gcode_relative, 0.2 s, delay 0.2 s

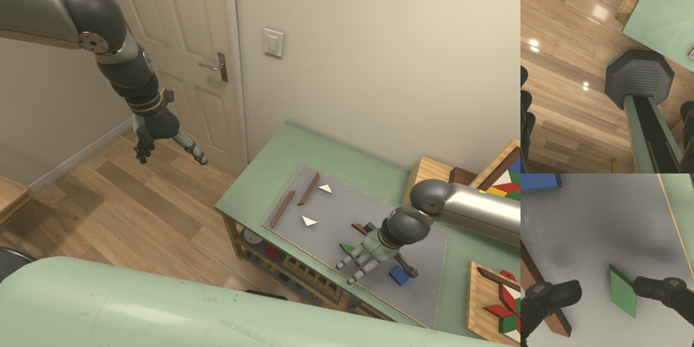R 349 -281 55, -3 -2 -100, -68 73 0, 40, tips 0 -30 129, 23 102 129, 0 28 131, -23 98 133. L 427 287 321, 0 0 -100, 0 -100 0, 126, tips 0 76 145, 23 -74 147, 0 -74 147, -23 -74 147. Base. Camera 126 12 731, 57 10 -82, 17 -99 0

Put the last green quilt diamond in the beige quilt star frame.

T1 G91 G1 X2.9 Y8.2 Z0.3 A0.3 B-0.4 C-0.6 S39.6
